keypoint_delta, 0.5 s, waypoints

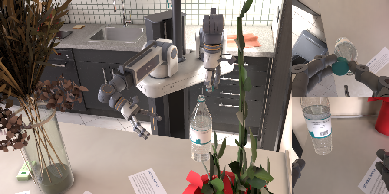R -39 742 979, 78 49 -40, -41 -9 -91, 122, tips 0 -70 146, 12 69 147, -12 69 147. L 204 566 971, 0 100 -2, -49 -2 -87, 21, tips 0 22 145, 12 -14 146, -12 -20 146. Camera 918, -5 52 85, 100 9 0

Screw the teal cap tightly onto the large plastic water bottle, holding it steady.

R593511484494489547543510538i500500500m500500500 L474499508507500515492499490t500488496i500508497m500510497
